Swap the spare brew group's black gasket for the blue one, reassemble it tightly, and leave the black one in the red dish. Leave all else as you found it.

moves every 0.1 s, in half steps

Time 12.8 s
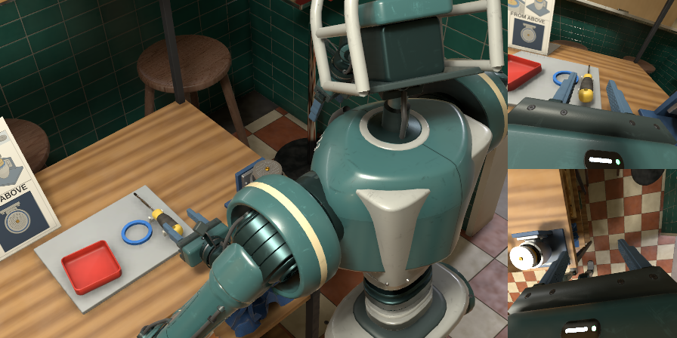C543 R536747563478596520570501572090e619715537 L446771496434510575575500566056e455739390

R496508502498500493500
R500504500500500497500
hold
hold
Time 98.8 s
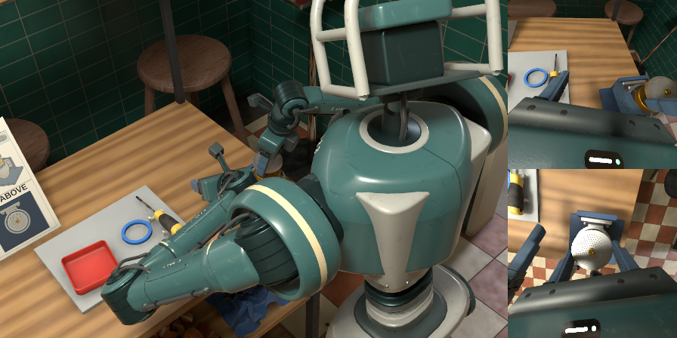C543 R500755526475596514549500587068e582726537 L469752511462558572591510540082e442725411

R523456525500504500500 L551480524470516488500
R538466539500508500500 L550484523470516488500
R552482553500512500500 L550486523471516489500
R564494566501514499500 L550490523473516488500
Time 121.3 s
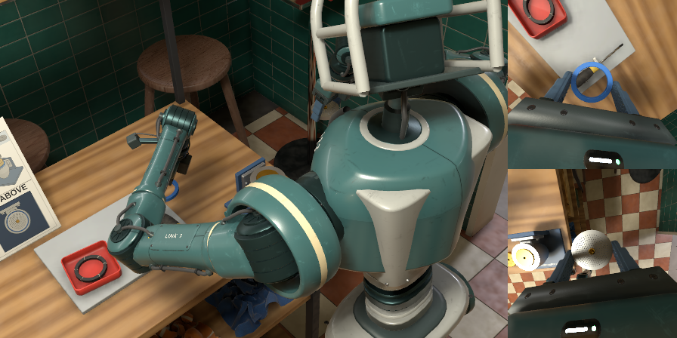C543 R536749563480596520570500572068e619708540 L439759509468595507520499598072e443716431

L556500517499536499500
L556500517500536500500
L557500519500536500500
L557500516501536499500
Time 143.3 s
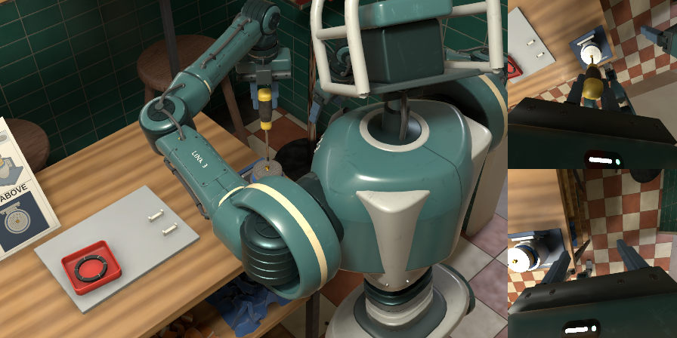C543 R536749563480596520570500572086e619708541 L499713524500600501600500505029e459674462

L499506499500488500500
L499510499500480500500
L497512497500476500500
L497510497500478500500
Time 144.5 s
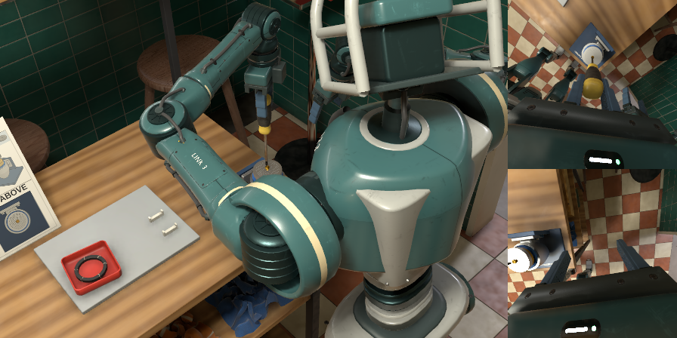C543 R536749563480596519570500572086e619707540 L499716524499600500519500598029e459677462

L501500501500390500500
L499498501500390500500
L500500503500390500500
L500500503499390501500e501498499
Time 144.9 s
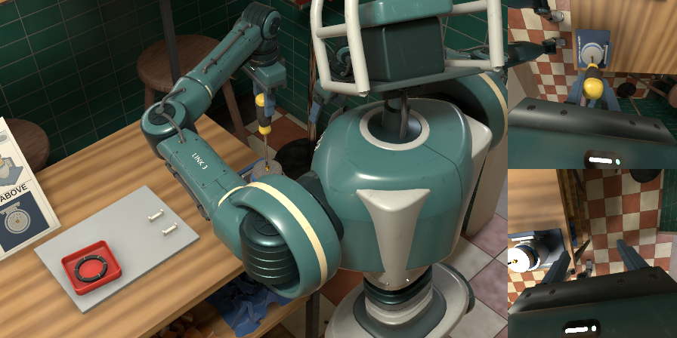C543 R536749563480596520570500572086e619707540 L499716525499600500440499580029e459677463

L499500501499390501500
L499498501500390500500
L497500500500390500500
L497500500500390500500e497498497
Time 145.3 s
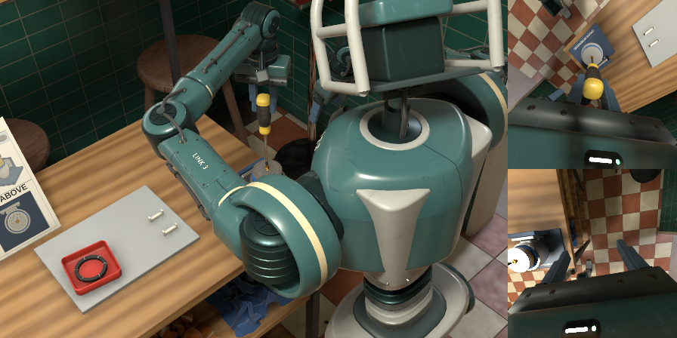C543 R536749563480596520570500572086e619707540 L498716525499600499401499510029e460678463

L499498499500390500500e494486494
L499498499500392500500e494476494
L499500499500394500500
L499498499500406500500
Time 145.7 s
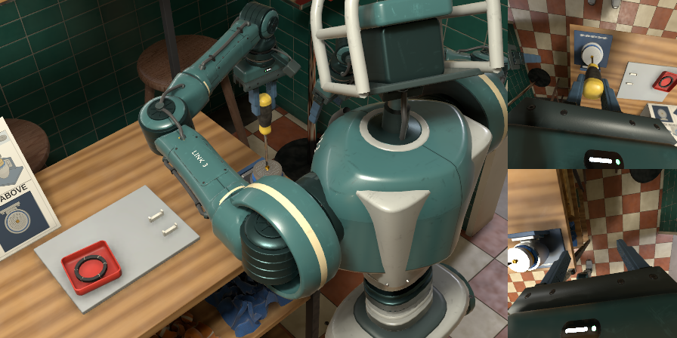C543 R536749563480596520570500572086e619707541 L498716525500600500423500436029e459674462

L499500499500424500500
L500500500500452500500
L500500500500478500500
L500500500500492500500
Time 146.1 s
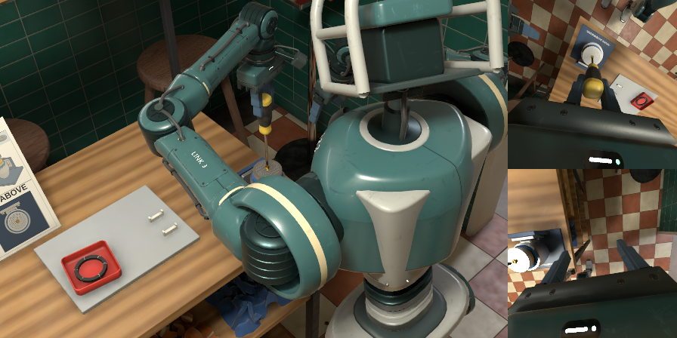C543 R536749563480596520570500572086e619707540 L498716524500600500446500416029e458675462

hold
hold
L500502500
L501506501
L501510501
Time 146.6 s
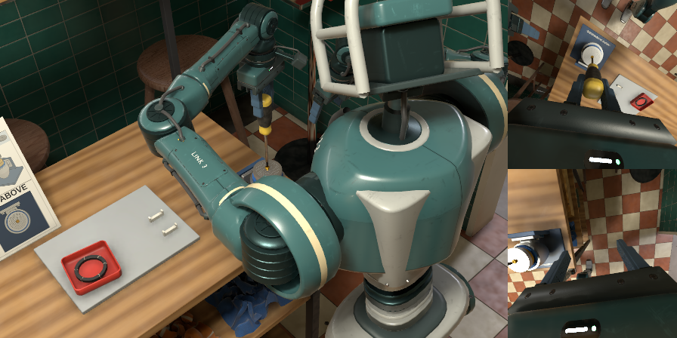C543 R536749563480596520570500572086e619707540 L498716525500600500446500416029e458675462

L500510500500502500500
L500506500500520500500
L500504500500544500500
L501504501500572500500e501496501
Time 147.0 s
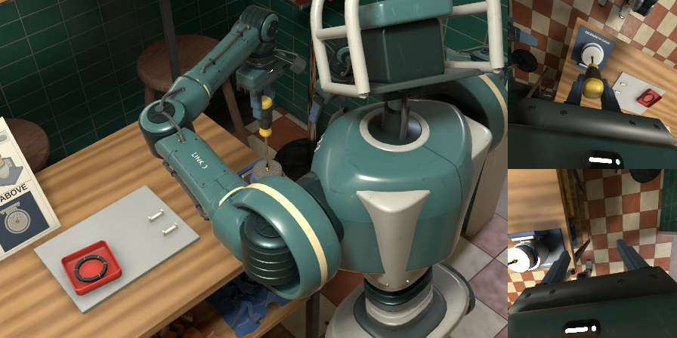C543 R536749563480596520570500572086e619707540 L498717525500600500434500425029e458676462

L501504501500594500500
L501504501500606500500
L501504501499608499500
L501504501499610499500e503496503
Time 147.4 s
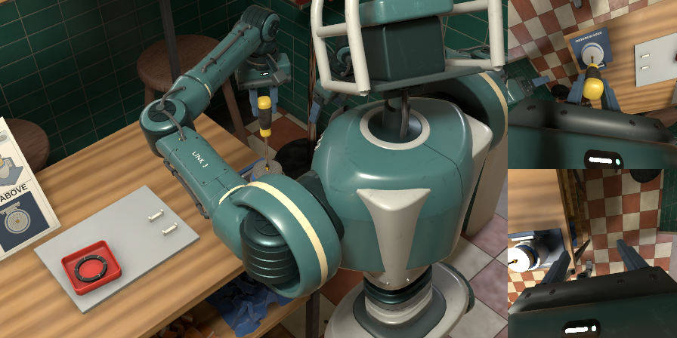C543 R536749563480596520570500572086e620707540 L498718525500600500400500490029e459676462

Re499508499 L503504500500610500500
L501504499501610499500
L501504499500610500500e500500500
L501504499500610500500
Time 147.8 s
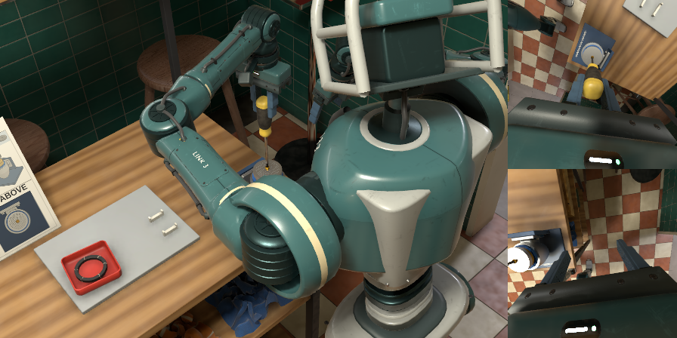C543 R536749563480596520570500572086e619708540 L499718525499600500425500567029e459675462

L501504499500610500500
L500504497500610500500
L499504499500610500500e496498496
L499504499500610500500
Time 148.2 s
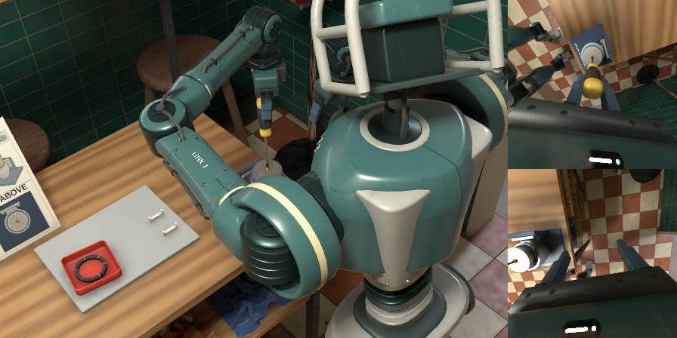C543 R536749563480596520570500572086e619708540 L499718524499600500498500600029e458675462

L499504499500608500500
L499504499500610500500
L499504499500610500500e496500496
L499504499501606499500
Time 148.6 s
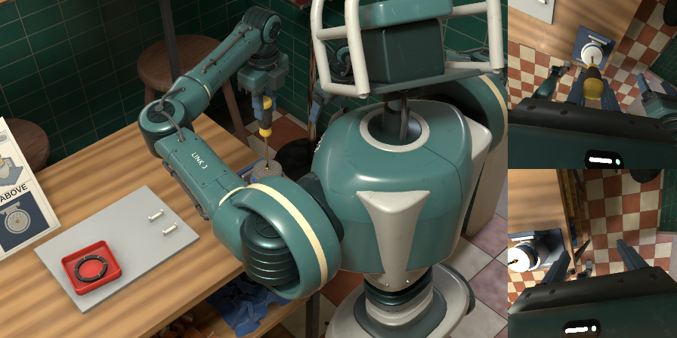C543 R536749563480596520570500572086e619708540 L499718524500600501572500569029e458675462

R500500500 L497504500501600499500
L497504500500582500500
L499502501500558500500
L500496500500528500500
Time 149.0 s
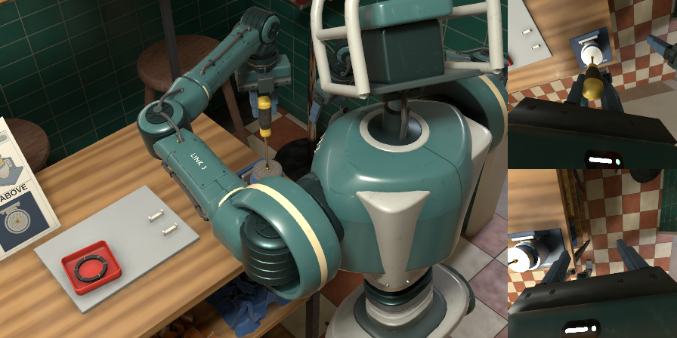C543 R536749563480596520570500572086e619708540 L499718524500600501599500515029e458676461

L500488500500498500500
L500488500500462500500e501486501
L501494501500432500500e501490501
L501498501500410500500
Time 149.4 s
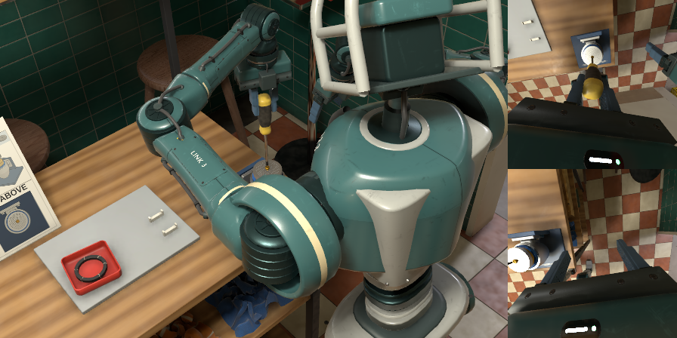C543 R536748563480596520570500572086e619708540 L499716524500600501592500538029e458674462

L501500501500396500500
L501500501500392500500e503496503
L501498501499392501500
L500498500499390501500
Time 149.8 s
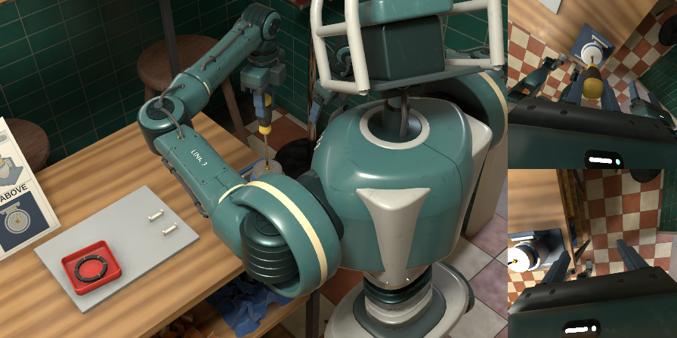C543 R536749563480596519570500572086e619707540 L499716524499600500537500593029e458674462

L501500501500390500500
L500500503500390500500e503496503
L499500501500392500500
L499500501500390500500
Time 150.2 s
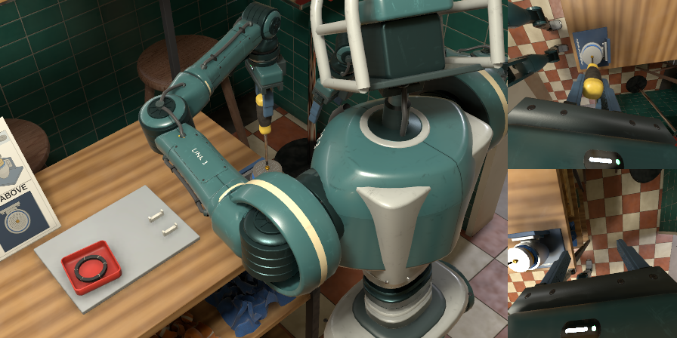C543 R536748563480596520570500572086e619707540 L499716525499600500457499590029e459674462

L499500501500390500500e503498503
L499498501499392501500
L499498501499392501500
L500500500500390500500e500498500
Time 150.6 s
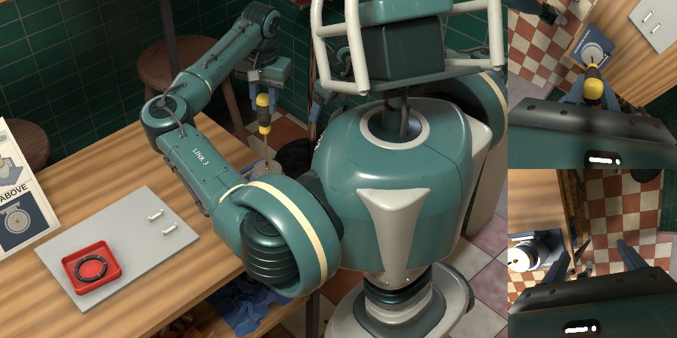C543 R536749563480596520570500572086e619708540 L499716525499600499405499530029e459674463

L499500499500390500500
L496500499500390500500
L497500500500390500500
L499500499500390500500e496494496
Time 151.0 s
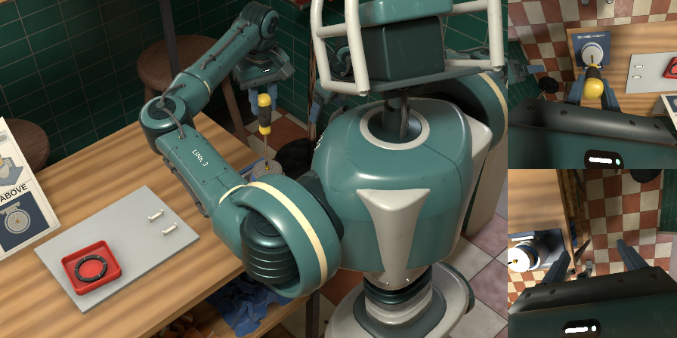C543 R536749563480596520570500572086e619708540 L498716525500600499414500450029e459674462

L500500497500390500500
L499498499500390500500
L499498499500392500500
L499500499500404500500
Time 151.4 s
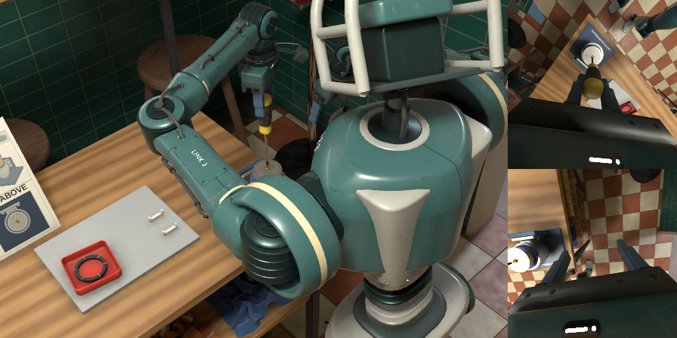C543 R536749563480596520570500572086e619708540 L498716524500600500477500403029e458674462

L500500500500422500500
L500500500500450500500e499496499
L501500499500476500500
L500498500500492500500
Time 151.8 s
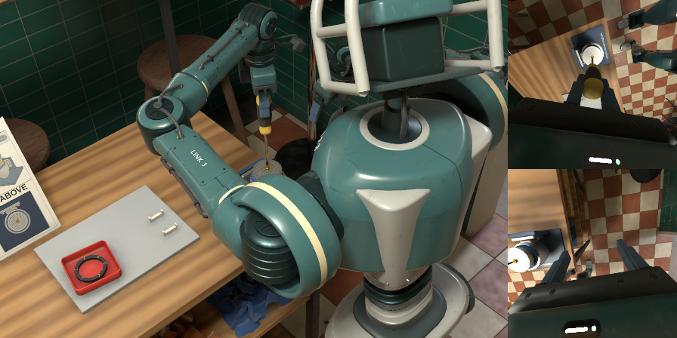C543 R536749563480596520570500572086e619708540 L498716524501600500518500402029e458674461

hold
L500500500
L500500500500500500500
hold
L500502500
L500506500
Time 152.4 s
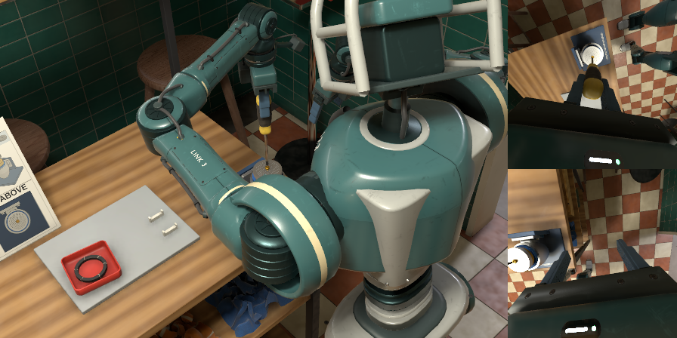C543 R536749563480596520570500572086e619708540 L498716524501600500519500402029e458674461

L499510499
L499510499501506499500
L500506500500536497500
L501502501500570500500
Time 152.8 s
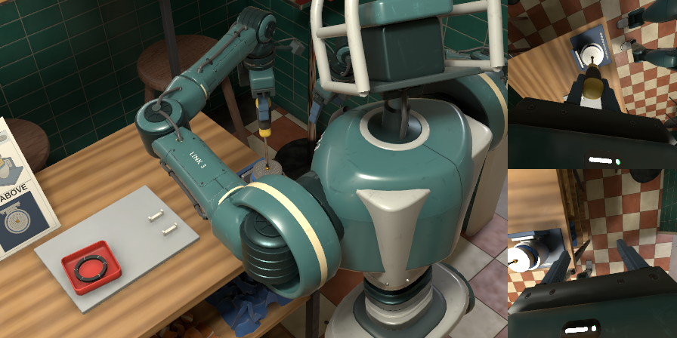C543 R536749563480596520570500572086e619708540 L498718524502600500508500400029e457675461

L503502503500594500500
L501504501500606500500e504498504
L501504501500608497500
L501504501500610497500
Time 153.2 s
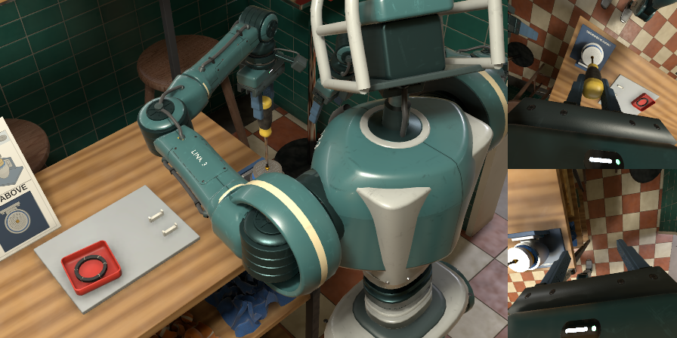C543 R536748563480596520570500572086e619707540 L498718525501600499437500422029e458675462

L501504501499610499500
L503502500500610500500e504496504
L503502500500610500500
L503504500500610500500
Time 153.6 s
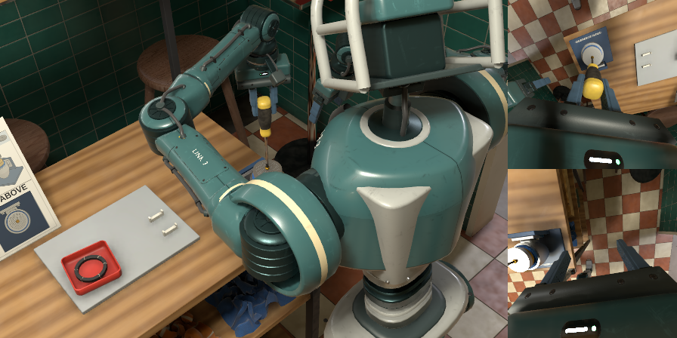C543 R536749563480596520570500572086e619707540 L498718525500600499400500494029e459675462

L501504499499608499500
L501504499500610500500
L501504499500610500500e501496501
L501502499500610500500
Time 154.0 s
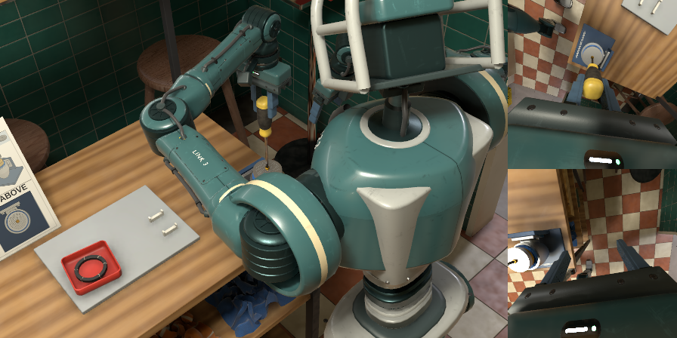C543 R536749563480596520570500572086e619707540 L499718525499600500428500569029e459675462

L501502499500610500500
L500504497500610500500
L499504499500610500500e496498496
L499504499500610500500
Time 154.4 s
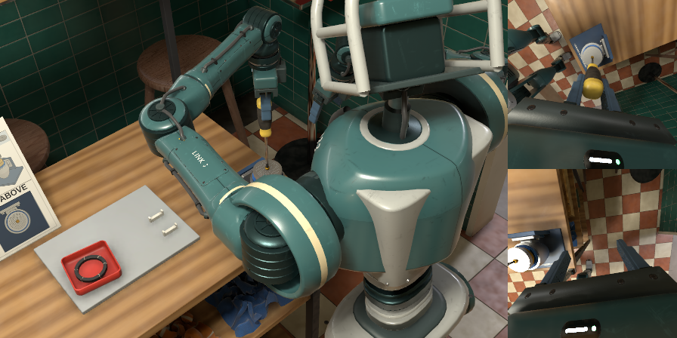C543 R536748563480596520570500572086e619708540 L499718524499600500502500600029e458675462

L499504499500610500500
L499502499501610501500
L499504499501608501500
L496504499500608500500e494496494
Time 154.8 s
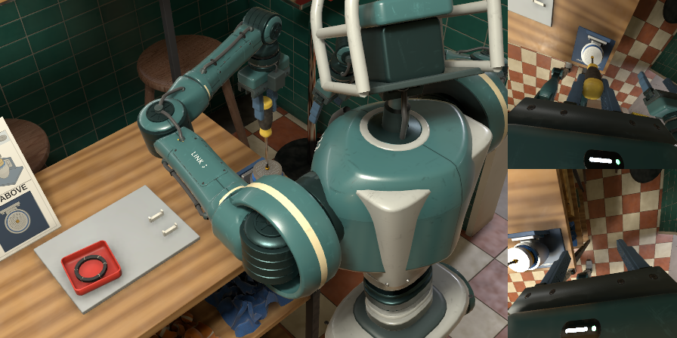C543 R536749563480596520570500572086e619708540 L499718524499600501575500567029e458675462

L496502502501602499500
L497502500501586499500
L499494501500548500500
L499488501500506500500
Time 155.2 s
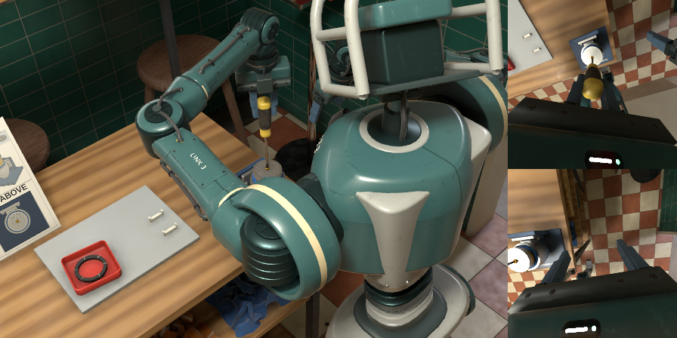C543 R536749563480596520570500572086e619709540 L498718524500600501599500513029e457675461

L500488500501462501500
L500494500501430501500
L501496501500410500500e503494503
L503498503500398500500
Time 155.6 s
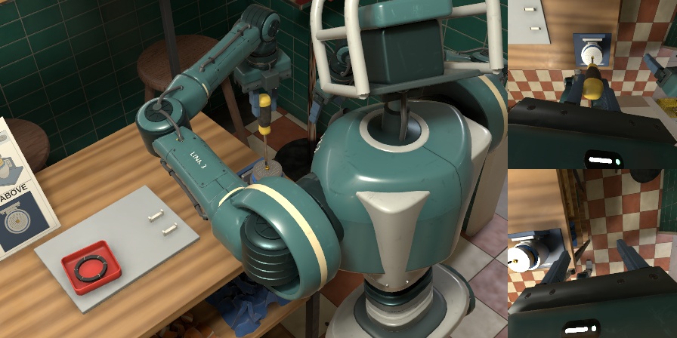C543 R536748563480596520570500572086e619708540 L499716524499600501583500555029e458674461

L503500503500392500500
L501502501497390500500e504500501
L500500500497390500500
L501500501499392501500
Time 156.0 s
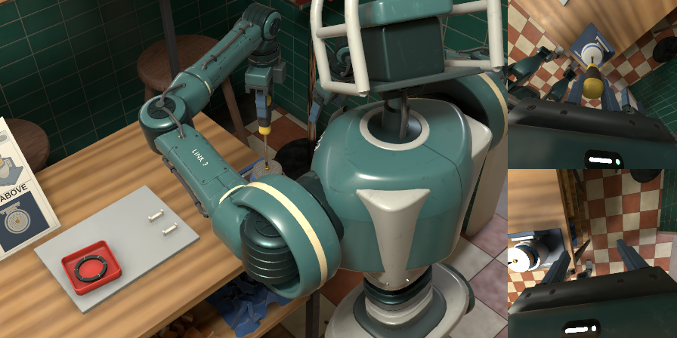C543 R536749563480596519570500572086e619708540 L499716524499600500516500599029e459674462

L500498503501392501500e503494503
L499498501500390500500
L499500501500390500500
L499502501499392501500e501498499
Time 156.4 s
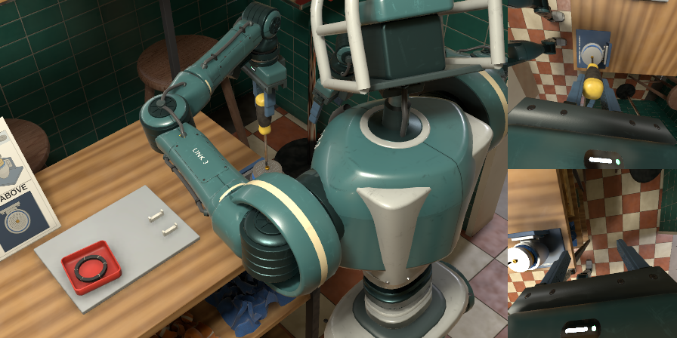C543 R536749563480596520570500572086e619707540 L499716525499600499439500579029e459674463

L499500501499390501500
L499498501500390500500
L499498501500390500500
L497500500500390500500e496494496
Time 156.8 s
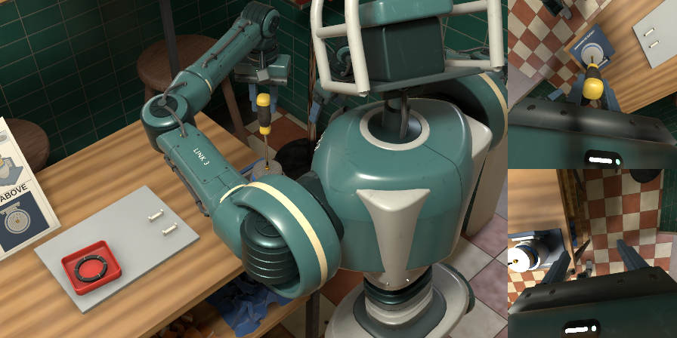C543 R536748563480596520570500572086e619708540 L498716525500600499400500509029e459674463

L499500499500392500500
L499498499500390500500
L499500499500390500500
L499500499500390500500
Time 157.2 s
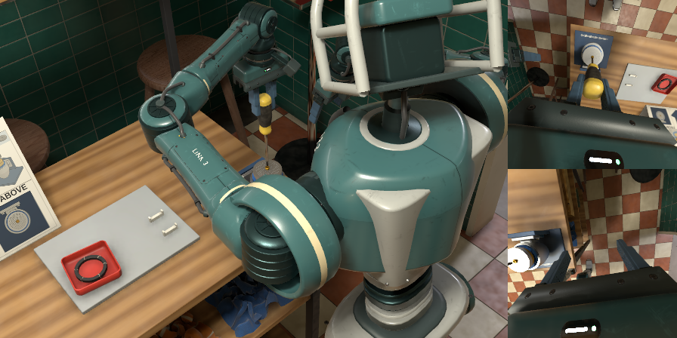C543 R536749563480596520570500572086e619708540 L498716525501600499426500433029e459673462

L499500499500390500500e494494494
L499500499500394500500
L500498497500406500500
L500498497499422499500
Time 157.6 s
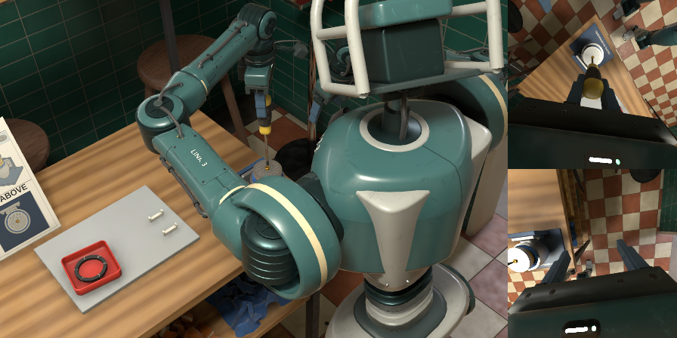C543 R536749563480596520570500572086e619708540 L498716524501600500494500400029e457673461

L499500499499450499500
L500500500499476501500
L500500500499490501500
hold
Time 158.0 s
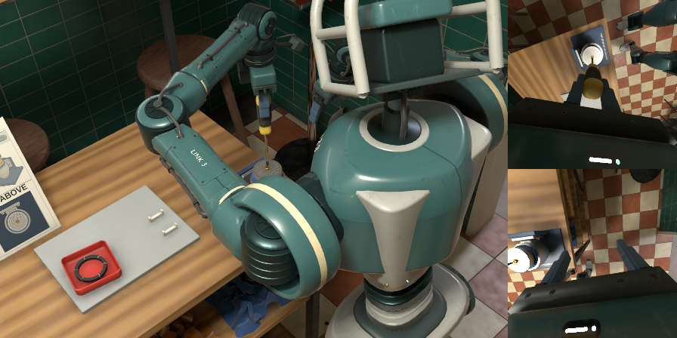C543 R536749563480596520570500572086e619708540 L498716524501600500519499402029e458673461

L500500500
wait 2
L500502500
L500506500
L500510500
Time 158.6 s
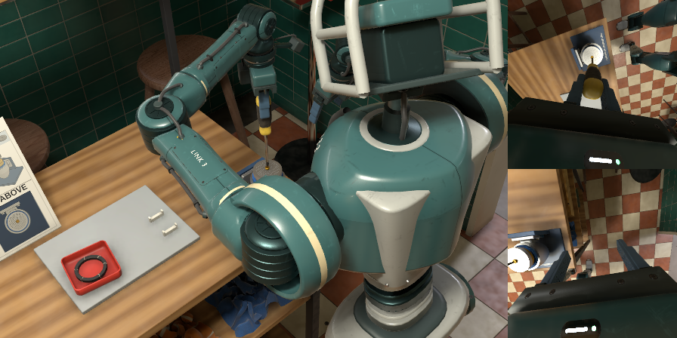C543 R536749563480596520570500572086e619708540 L498717524501600500519499402029e458673461

L500510500501506499500
L500506500501536499500
L501502501501572499500e500500500
L503504503500594500500
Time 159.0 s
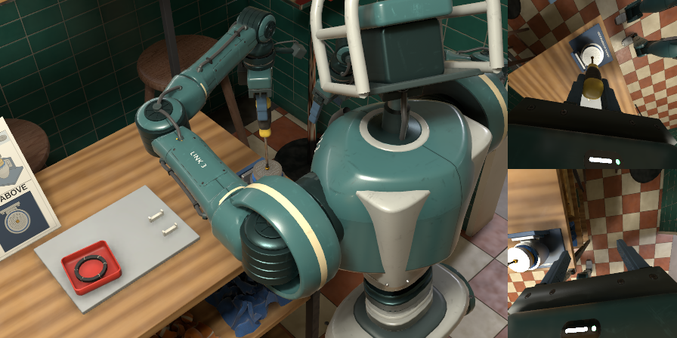C543 R536748563480596520570500572086e619708540 L498718524502600500492500400029e457674461

L503504503500604500500
L501504501501608499500
L501504501500610497500e504498504
L501504501500610497500
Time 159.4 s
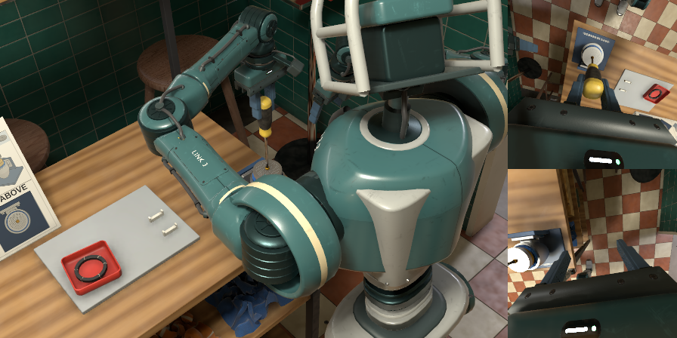C543 R536749563480596519570500572086e619708540 L498718525501600499423500436029e458674462

L501504501500612500500
L503504500500612500500
L503504500500610500500
L503504500500610500500e503498503
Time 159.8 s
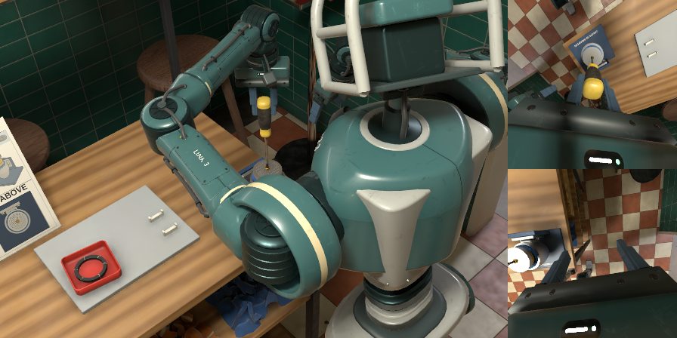C543 R536749563480596520570500572086e619708540 L499718525500600499401500514029e459675463

L501504499500610500500
L501504499500608500500
L501504499500608500500
L500504497500612500500e497498497
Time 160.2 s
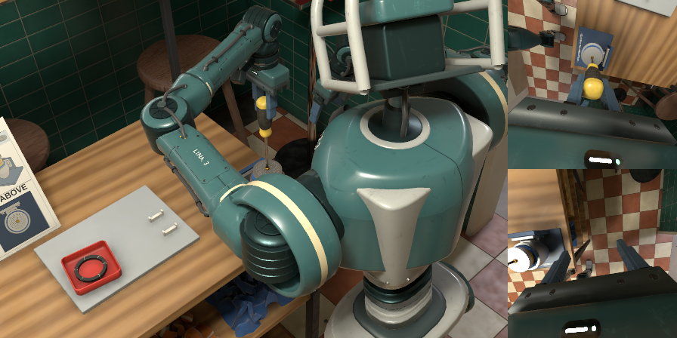C543 R536749563480596520570500572086e619707540 L499718525499600499443500582029e459675463

L500504497500610500500
L499504499500610500500
L499504499500610500500
L499504499500610500500e494496494
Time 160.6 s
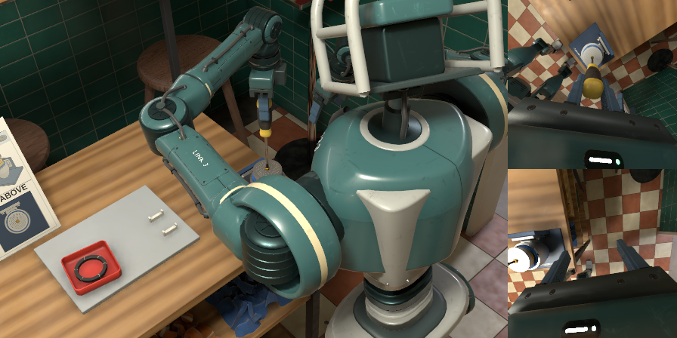C543 R536748563480596520570500572086e619708540 L499718524499600500522500597029e459675462

L499504499500610500500
L499504499500608500500
L496504499501608499500
L496504499501600499500
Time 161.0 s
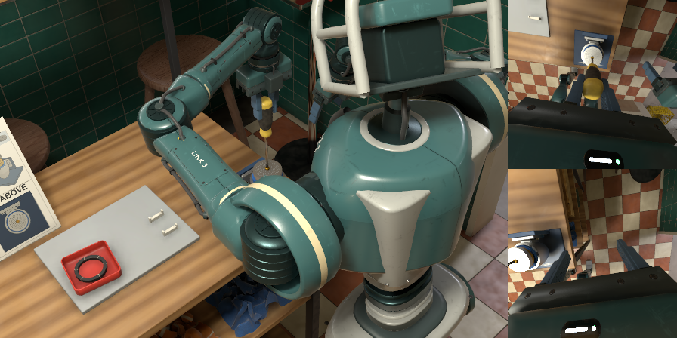C543 R536749563480596520570500572086e619708540 L499718524499600501587500550029e458675461

L497502500501586499500
L499496501500550500500
L499488501500506500500e500488500
L500486500501464501500e501486501
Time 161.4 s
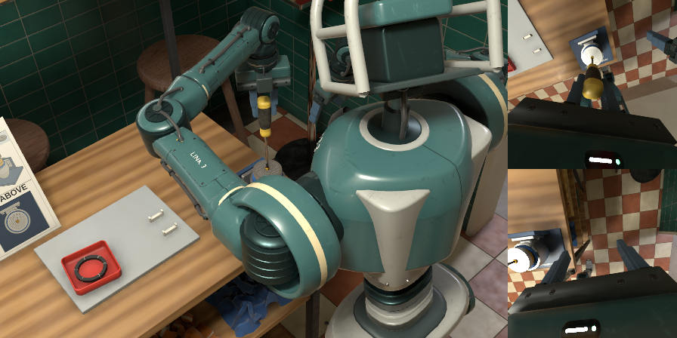C543 R536749563480596519570500572086e619708540 L499717524500600501599500515029e457674461

L501494499501432501500e501494501
L503500500500410500500
L501498501500396500500e506494506
L501498501499392501500
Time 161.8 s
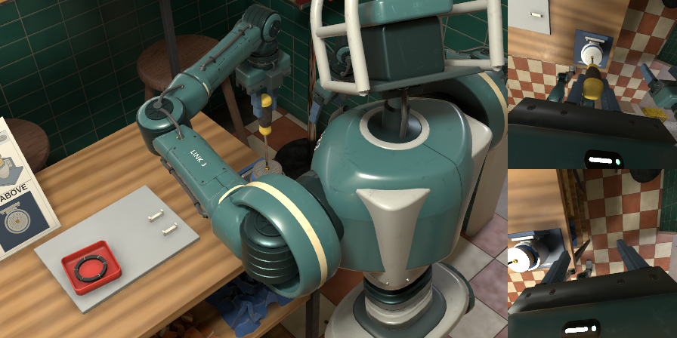C543 R536749563480596519570500572086e619708540 L499716524499600501571500571029e458674462

L501498501500390500500
L500500503500390500500e503494500
L500500503500390500500
L500498503499390501500
